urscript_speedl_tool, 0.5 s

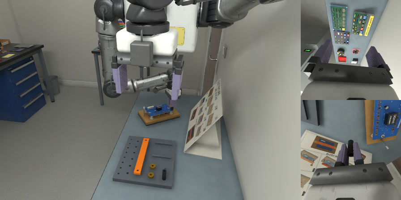R 127 608 1021, 0 100 0, -35 0 94, 16. L -4 172 351, 0 100 0, 97 0 -24, 94. Base. Camera 779, 0 50 87, 100 0 0

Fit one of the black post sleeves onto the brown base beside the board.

speedl(in_tool([-0.117, 0.206, 0.003, 0.00, 0.00, 0.00]), a=5) # right
rq_move(230) # right
speedl(in_tool([0.000, 0.000, 0.000, 0.00, 0.00, 0.00]), a=5) # left
rq_move(0) # left
set_base([0.000, 0.000, 0.000])
